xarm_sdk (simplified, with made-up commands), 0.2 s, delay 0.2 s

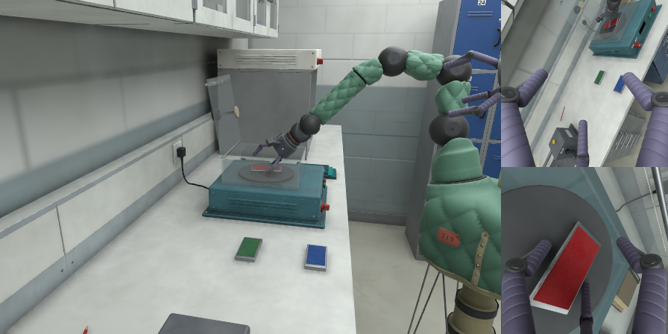R 444 -659 151, 47 -54 -70, 46 -53 72, 92. L 467 49 497, 21 -91 -36, -95 -9 -31, 102. Camera 1222 467 585, -51 -80 -31, -84 54 1
right.set_servo_cartesian([444.2, -658.8, 151.3, 134.2, -0.1, 40.9])
right.set_gripper_position(769)
left.set_servo_cartesian([467.1, 49.3, 497.2, -139.1, -61.9, -121.7])
left.set_gripper_position(850)

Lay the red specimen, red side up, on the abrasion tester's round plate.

right.set_servo_cartesian([438.7, -652.1, 190.7, 134.3, -0.1, 40.8])
left.set_servo_cartesian([467.2, 49.1, 497.2, -139.0, -61.9, -121.9])
